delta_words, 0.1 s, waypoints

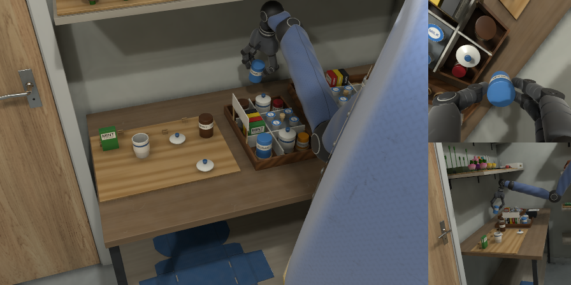R 149 848 1493, -11 94 32, -74 -29 61, 42, tips 0 -32 176, 15 32 178, -15 33 178. Base. Camera 1021, -1 63 78, 100 2 0

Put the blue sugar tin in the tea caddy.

R right 49 down 8 away 20 tipnear 7 ccw 3 tipright 4 close 15t500518495i500485496m500483496 B500500500
